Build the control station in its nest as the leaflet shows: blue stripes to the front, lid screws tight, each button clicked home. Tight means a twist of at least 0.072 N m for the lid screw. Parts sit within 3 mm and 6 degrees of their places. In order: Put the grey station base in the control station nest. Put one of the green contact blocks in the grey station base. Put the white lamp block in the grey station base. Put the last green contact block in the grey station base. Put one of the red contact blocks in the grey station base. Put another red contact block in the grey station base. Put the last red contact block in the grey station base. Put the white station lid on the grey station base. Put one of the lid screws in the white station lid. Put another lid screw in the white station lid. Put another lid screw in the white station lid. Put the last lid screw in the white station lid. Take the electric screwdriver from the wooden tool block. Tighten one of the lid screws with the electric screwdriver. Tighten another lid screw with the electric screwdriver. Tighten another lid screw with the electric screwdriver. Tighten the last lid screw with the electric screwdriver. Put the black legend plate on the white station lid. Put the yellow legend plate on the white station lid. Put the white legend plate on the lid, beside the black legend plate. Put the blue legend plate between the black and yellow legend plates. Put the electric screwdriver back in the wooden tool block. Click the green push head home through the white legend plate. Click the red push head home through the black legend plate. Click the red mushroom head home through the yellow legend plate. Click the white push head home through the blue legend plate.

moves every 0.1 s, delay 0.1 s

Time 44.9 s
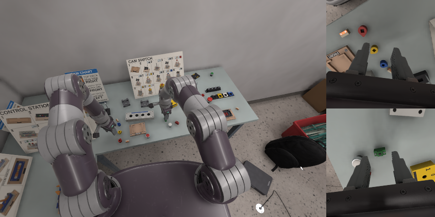C556 R497714377500600500466500594044e511601337 L411708344501600500408500539044e418585321

L446500484500490501500
L447501484500490501500
L447502485500489501500
L447502484500489501500
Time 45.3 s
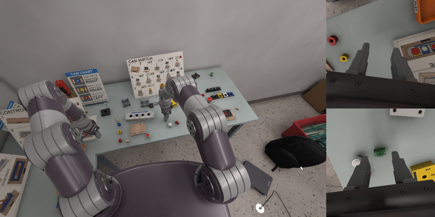C556 R497714378500600500466500594044e511600338 L388708338501600500403501524044e403587315

L447502484500490501500
L447502484500490501500
L448503484499490501500
L448504484499489501500
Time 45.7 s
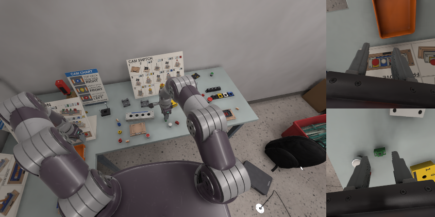C556 R497714378500600500466500594044e512601338 L365710332501600500400501509044e390592307

L447504484500489501500
L447504484500490501500
L450504485500490501500
L453504486500490502500
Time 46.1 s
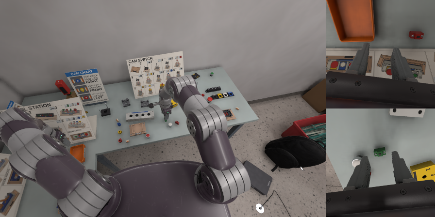C556 R497714378500600500466500594044e512601338 L343712326501600500400501493044e380601299

L461503488500492502500
L473501491500495501500
L485500495500497501500
hold
